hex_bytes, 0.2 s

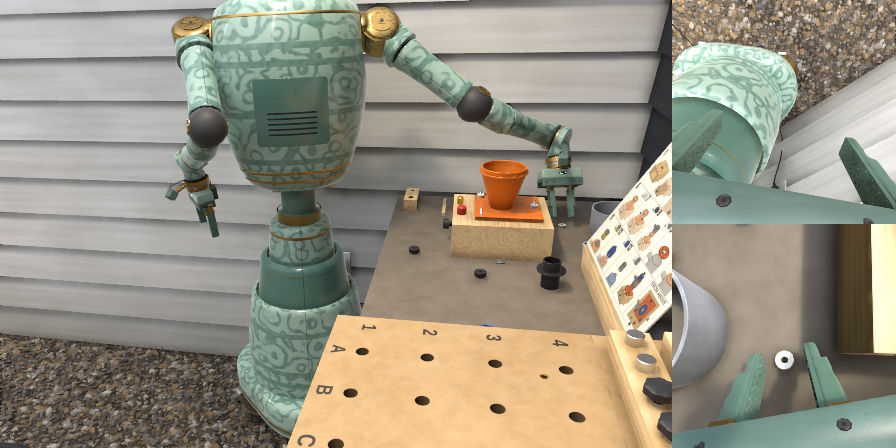R 599 633 1516, 1 88 -48, -100 -1 -3, 37. L -397 667 1594, 10 99 7, -47 -1 88, 110. Base. Camera 1395, -1 39 92, 100 4 0

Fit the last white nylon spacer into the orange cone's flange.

7F980384E800800800A94800800800800800800000800800800
